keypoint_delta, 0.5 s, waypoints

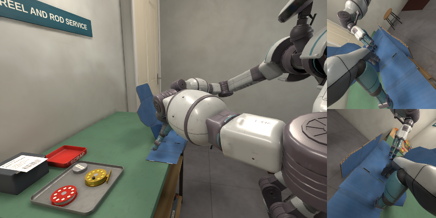R 54 368 996, -16 99 2, -26 -2 -97, 89, tips 19 2 153, 29 111 154, 6 111 154. L -19 351 722, -36 93 10, -26 0 -96, 119, tips 21 21 148, 30 -138 149, 6 -136 151. Base. Camera 1211, 0 27 96, 100 1 0

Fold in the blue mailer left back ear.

R498521503501501494504499502t502503500i501500501m500500500 L492476509500500501501499501t500500499i500501501m500498500 B500500500
